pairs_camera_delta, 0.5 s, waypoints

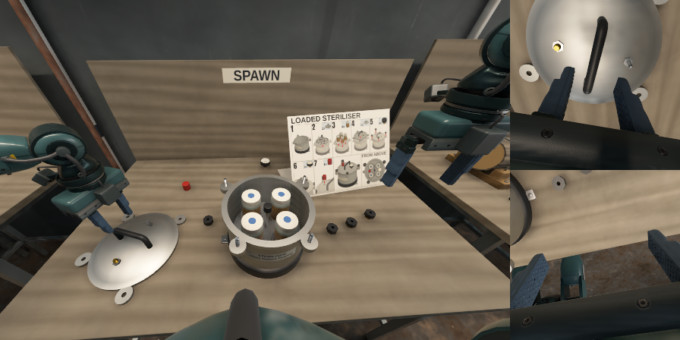R 312 15 322, -1 80 60, 100 -3 4, 110. L -342 121 422, 0 80 60, 26 -58 77, 45. Base. Camera 475, 0 -80 -61

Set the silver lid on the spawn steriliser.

R: position x=+0 y=+0 z=+0 | L: position x=+1 y=+56 z=+42 grip=-3 | base forward=+0 left=+0 turn_left=+0.0
